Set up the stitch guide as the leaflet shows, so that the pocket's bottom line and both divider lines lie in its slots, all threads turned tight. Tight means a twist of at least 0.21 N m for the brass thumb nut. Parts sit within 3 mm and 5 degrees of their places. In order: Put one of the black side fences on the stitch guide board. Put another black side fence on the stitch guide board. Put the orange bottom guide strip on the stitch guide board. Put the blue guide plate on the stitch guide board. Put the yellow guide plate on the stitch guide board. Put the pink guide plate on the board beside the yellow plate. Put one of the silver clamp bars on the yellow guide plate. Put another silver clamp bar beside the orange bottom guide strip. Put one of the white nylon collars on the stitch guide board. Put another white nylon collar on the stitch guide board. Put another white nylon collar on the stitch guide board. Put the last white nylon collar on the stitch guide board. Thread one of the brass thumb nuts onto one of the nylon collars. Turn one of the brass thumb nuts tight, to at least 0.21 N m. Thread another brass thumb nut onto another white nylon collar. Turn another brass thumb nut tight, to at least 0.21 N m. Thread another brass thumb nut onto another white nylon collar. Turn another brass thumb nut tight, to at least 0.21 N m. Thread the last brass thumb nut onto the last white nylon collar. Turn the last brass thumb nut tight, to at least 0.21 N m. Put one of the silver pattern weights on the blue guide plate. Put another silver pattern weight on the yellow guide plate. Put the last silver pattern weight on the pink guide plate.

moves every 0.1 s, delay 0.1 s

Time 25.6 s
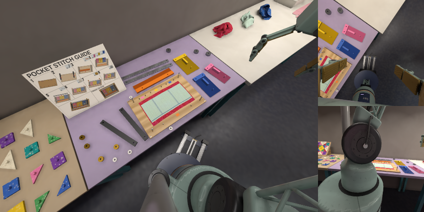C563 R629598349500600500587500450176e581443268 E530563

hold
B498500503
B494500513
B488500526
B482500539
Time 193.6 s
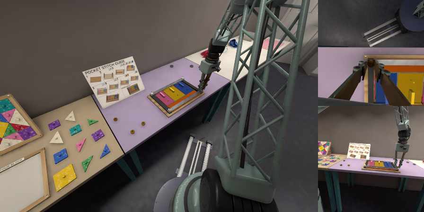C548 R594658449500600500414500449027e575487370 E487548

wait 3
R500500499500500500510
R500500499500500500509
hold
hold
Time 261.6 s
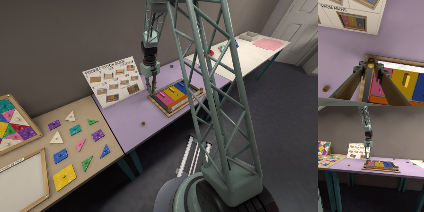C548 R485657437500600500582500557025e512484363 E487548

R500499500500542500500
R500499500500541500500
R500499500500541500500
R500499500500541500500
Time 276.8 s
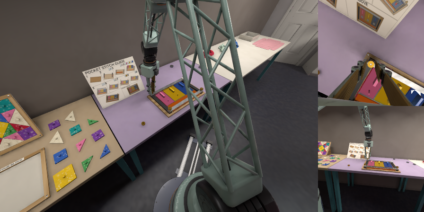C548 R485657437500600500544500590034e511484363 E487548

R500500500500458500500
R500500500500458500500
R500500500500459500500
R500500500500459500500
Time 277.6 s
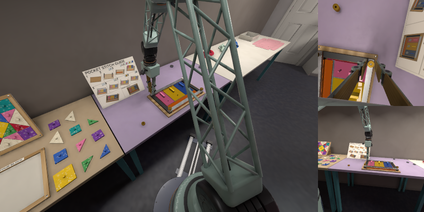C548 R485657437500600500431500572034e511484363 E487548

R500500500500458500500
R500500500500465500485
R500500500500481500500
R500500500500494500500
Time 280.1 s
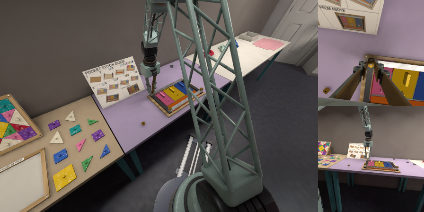C548 R485657437500600500584500555025e512484363 E487548

R500500500500541500500
R500500500500541500500
R500499500500541500500
R500499500500541500500
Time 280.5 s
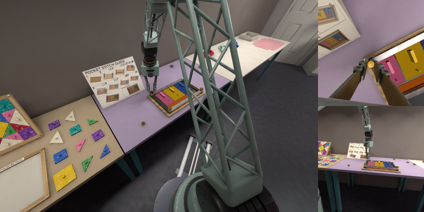C548 R485657437500600500600500497025e512484363 E487548

R500499500500541500500
R500499500500541500500
R500499500500541500500
R500499500500542500500
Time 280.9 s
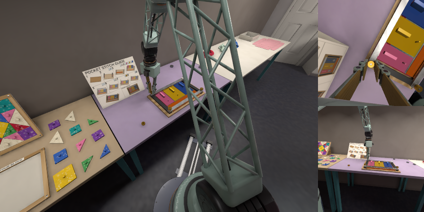C548 R485657437500600500581500441025e512484363 E487548

R500499500500542500500
R500499500500541500500
R500499500500541500500
R500499500500541500500
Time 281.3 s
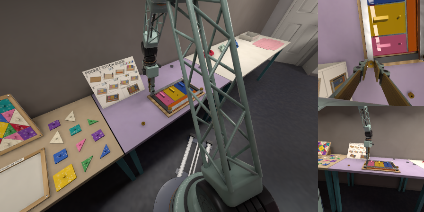C548 R485657437500600500533500406025e511484363 E487548

R500499500500541500500
R500499500500541500500
R500499500500541500500
R500499500500541500500
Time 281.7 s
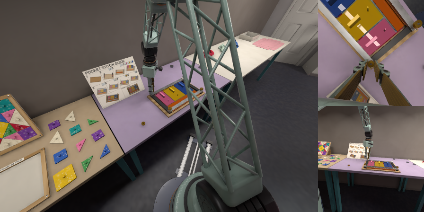C548 R485657437500600500474500404025e511484363 E487548

R500499500500541500500
R500499500500542500500
R500499500500540500500
R500499500500526500500
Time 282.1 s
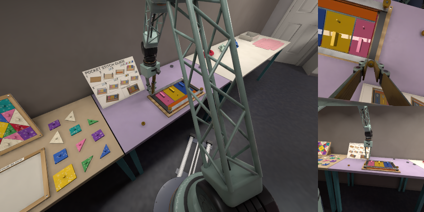C548 R485657437500600500423500436025e511484363 E487548

R500499500500510500500
hold
hold
R500499500500500500510
R500499500500500500509
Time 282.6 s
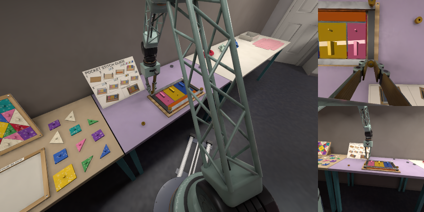C548 R485657437500600500414500449025e511484363 E487548

hold
hold
R500501500500496500500
R500501500500489500500
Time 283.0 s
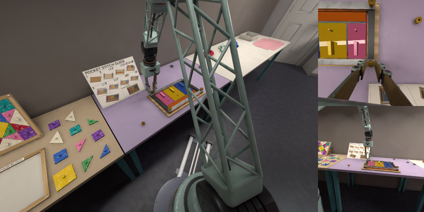C548 R485657437500600500414500448034e511484363 E487548

R500501500500479500500
R500500500500469500500
R500500500500462500500
R500500500500459500500
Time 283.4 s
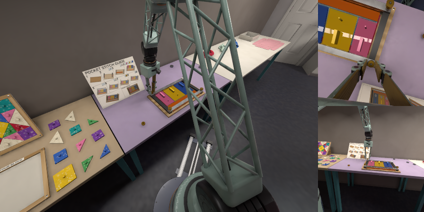C548 R485657437500600500438500422034e511484363 E487548

R500500500500458500500
R500500500500458500500
R500500500500459500500
R500500500500459500500
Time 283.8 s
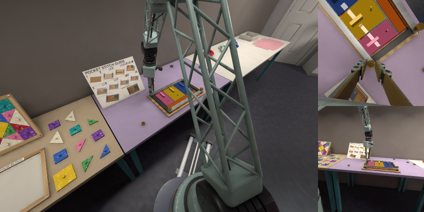C548 R485657437500600500494500400034e511484363 E487548

R500500500500459500500
R500500500500459500500
R500500500500459500500
R500500500500458500500
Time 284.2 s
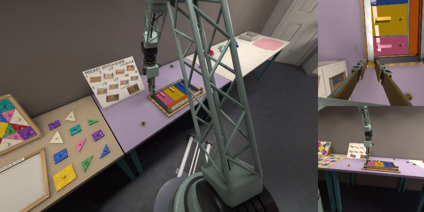C548 R485657437500600500551500414034e511484363 E487548

R500500500500459500500
R500500500500459500500
R500500500500459500500
R500500500500458500500
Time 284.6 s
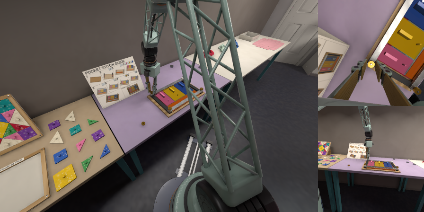C548 R485657437500600500591500459034e512484363 E487548

R500500500500458500500
R500500500500459500500
R500500500500459500500
R500500500500459500500
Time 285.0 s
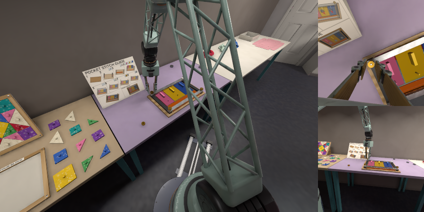C548 R485657437500600500598500518034e512484363 E487548

R500500500500459500500
R500500500500459500500
R500500500500459500500
R500500500500459500500
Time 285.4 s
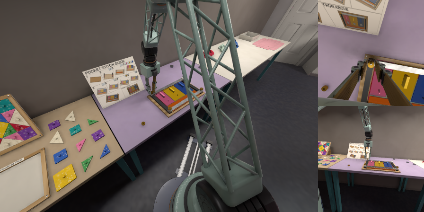C548 R485657437500600500570500571034e512484363 E487548

R500500500500459500500
R500500500500466500485
R500500500500482500500
hold
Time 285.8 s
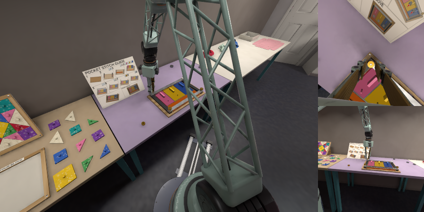C548 R485657437500600499525501597034e511484363 E487548

hold
hold
hold
R500500500500508500500
R500500500500524500490
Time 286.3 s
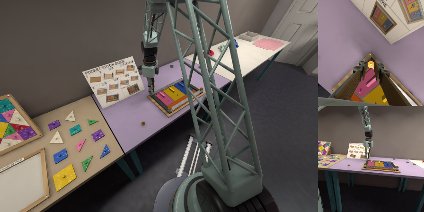C548 R485657437500600500524500597025e511484363 E487548

R500500500500537500500
R500500500500542500500
R500500500500543500500
R500500500500543500500
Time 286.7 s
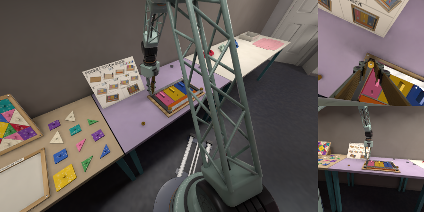C548 R485657437500600500565500576025e512484363 E487548

R500500500500543500500
R500500500500542499500
R500500499500542499500
R500500499500543500500
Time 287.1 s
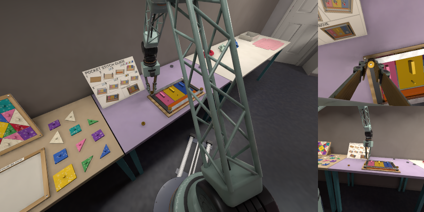C548 R485657437500600500597500524025e511484363 E487548

R500500499500543500500
R500500500500543500500
R500500500500543500500
R500500500500542500500
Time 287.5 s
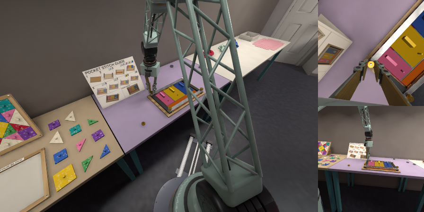C548 R485657437500600500593500462025e511484363 E487548

R499500500500542500500
R499500500500543500500
R499499500500543500500
R499499500500543500500
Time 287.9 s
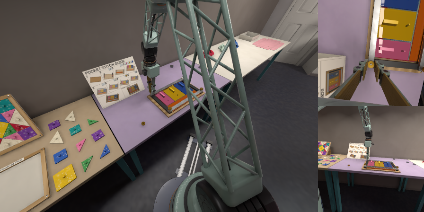C548 R485657437500600500553500415025e511484363 E487548

R499499500500543500500
R499499500500543500500
R499499500500543500500
R499499500500542500500
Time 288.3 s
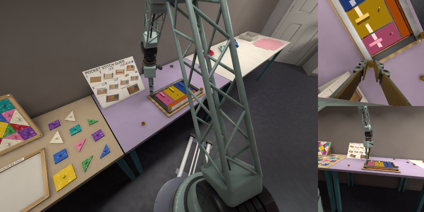C548 R486657437501600500494500400025e511484363 E487548

R500499500501530500500
R500500500501514500490
R500500500500503500490
R500500500500501500490
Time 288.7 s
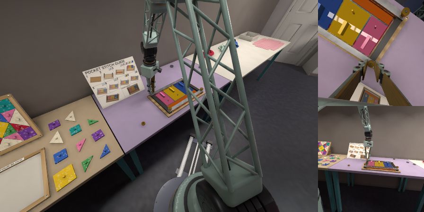C548 R485657437501600501454501411027e511484363 E487548

hold
hold
hold
hold
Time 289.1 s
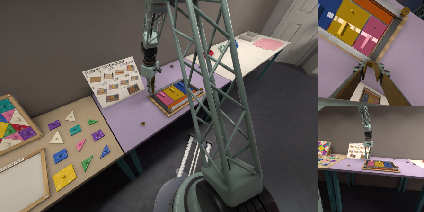C548 R485657437500600501454501411026e511484363 E487548

hold
hold
hold
R500501500500500500510
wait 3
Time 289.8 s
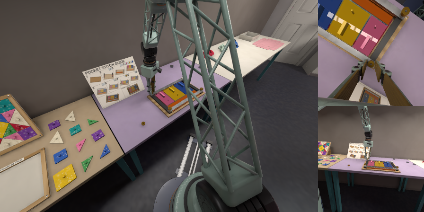C548 R485657437500600500454501411037e511484363 E487548

R500496500
R500488500
R499479495500499500500
R497475482500496500500
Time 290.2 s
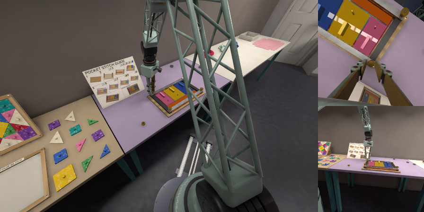C548 R485655437500600500454501411037e512483362 E487548

R494478468500490500506
R492487455499480500500
R490495449499472500500
R490499447499469500500
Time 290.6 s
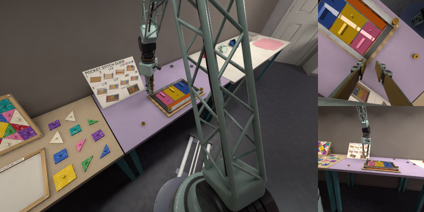C548 R483647426500600501468501405037e512474351 E487548

R490500446499468500500
R491501447498468499500
R491500446498468499500
R490501447498468500500
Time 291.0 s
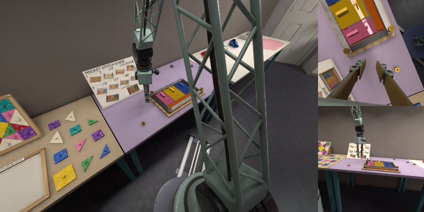C548 R479647403500600502513502401043e509466339 E487548

R490503446497468500500
R490507447497468500500
R491511450498468500500
R493517458498468500500
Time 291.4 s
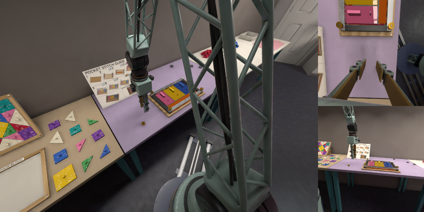C548 R475648381500600502557501418043e506461328 E487548

R494521469498470500500
R496521483497476500500
R499515494498484500500
R500508499
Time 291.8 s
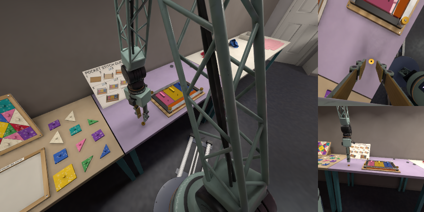C548 R473655367500600502585501448043e500463327 E487548

hold
R500500500499500501500
hold
hold
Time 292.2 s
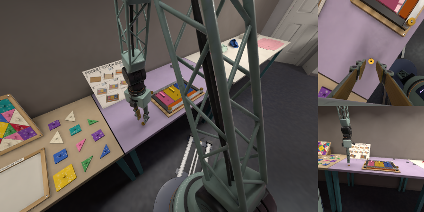C548 R473657367500600500589500454043e499464329 E487548

hold
R500509500
R500518499
R500524500
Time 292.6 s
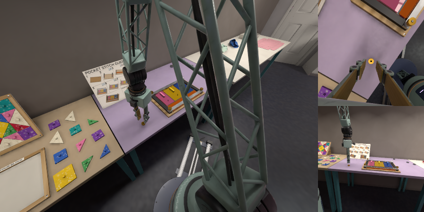C548 R473658367499600500589501454043e498465330 E487548

R501521499
R500518500
R500513500
R500506500
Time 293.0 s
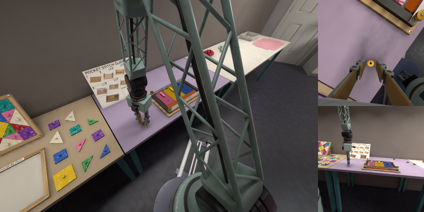C548 R473668367500600500589500454043e494471337 E487548

R500502500
hold
R500500500500500500476
hold
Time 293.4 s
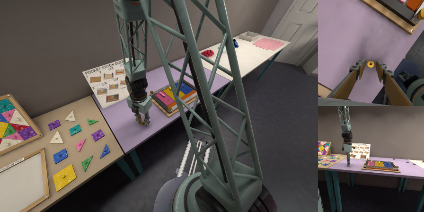C548 R473669367500600500589500454043e493472338 E487548

hold
hold
hold
hold
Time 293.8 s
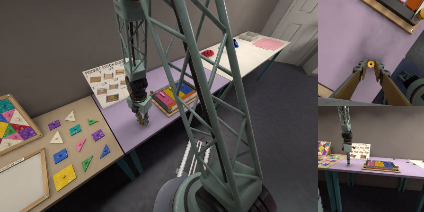C548 R473669367500600500589500454027e493472338 E487548

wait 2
R500489501
R502478503500497500500
R509467513500489500500
R516465525500480500500
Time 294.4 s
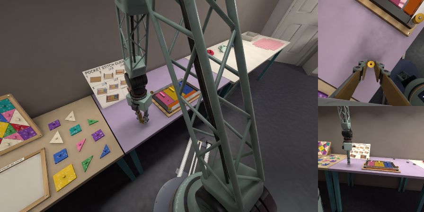C548 R474663368499600500590501457027e495469335 E487548

R524470535499473499500
R527479540500469499500
R529488544501468499500
R531490545502467499500
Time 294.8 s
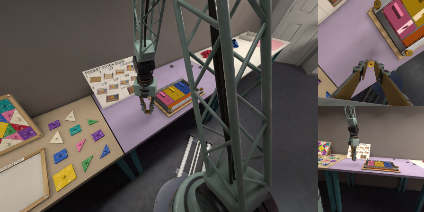C548 R483652382499600499600501496027e508463333 E487548

R531494546502467499500
R531496546502467498500
R531498546502467498500
R532500546502467499500
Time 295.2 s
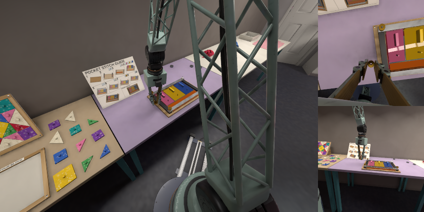C548 R496649401499600499590502543027e518465341 E487548

R532500547502467499500
R533501549502466499500
R533501549502465499500
R533501549502465499500
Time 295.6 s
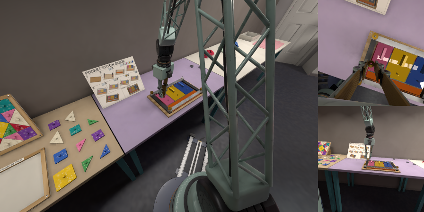C548 R509649421499600498560502580027e526470350 E487548

R532501549502465499500
R532502549502465499500
R533502549502465499500
R533502549503465499500
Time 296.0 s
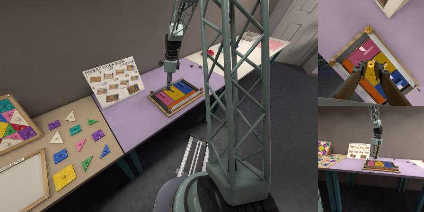C548 R522649441499600498512502599027e533477361 E487548

R533502549503466499500
R533502548502466499500
R533501549502465500500
R532502549502465500500
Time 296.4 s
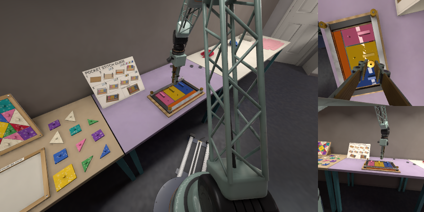C548 R536649461499600498463502593027e541486372 E487548

R533502549503465500500
R532502549503465499500
R532502547503465499500
R528505544502465499500
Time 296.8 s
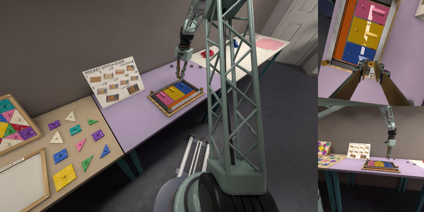C548 R549648481499600498422500562027e549498382 E487548

R523507535502469499500
R515509523502476500500
R508508512503485499500
R503505505502493499500
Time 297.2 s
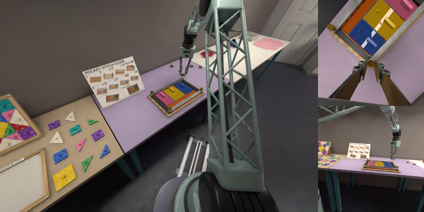C548 R558651494499600498404500526027e554510391 E487548

hold
hold
hold
R500501500
R500502500
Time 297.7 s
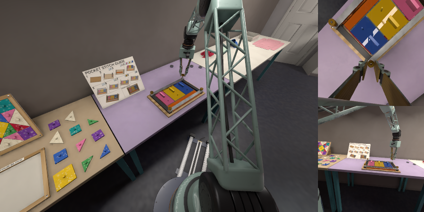C548 R558652495500600500403500523027e554510391 E487548

R500504500
R500505500
R500507500
R500509500
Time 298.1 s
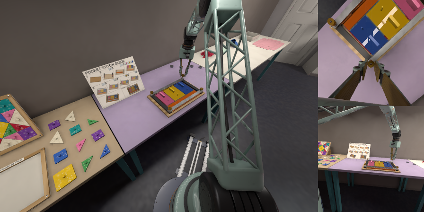C548 R558653495500600500403500523027e554511392 E487548

R500508500
R500506500500503500500
R500502500500516500500
R500501500500532500500
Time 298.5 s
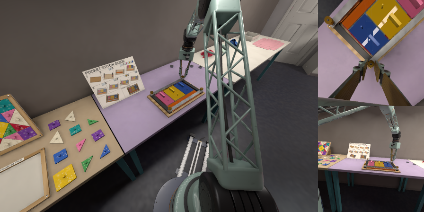C548 R558656495500600500403500525027e554513393 E487548

R500501500500540500500
R500501500500542500500
R499501500500542500500
R499501500500541500500
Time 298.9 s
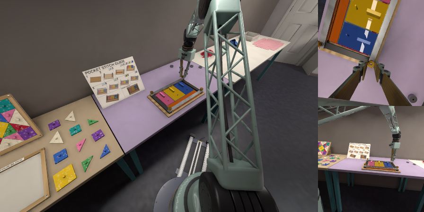C548 R558656495500600499428500569027e554513393 E487548

R499501501500541500500
R499501501500541500500
R499501501500541499500
R499501501500541500500
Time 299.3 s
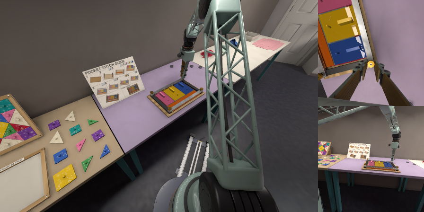C548 R558656495500600500480500598027e554513393 E487548

R499501501500541500500
R499501501501541500500
R499501501501542500500
R499501501500541500500
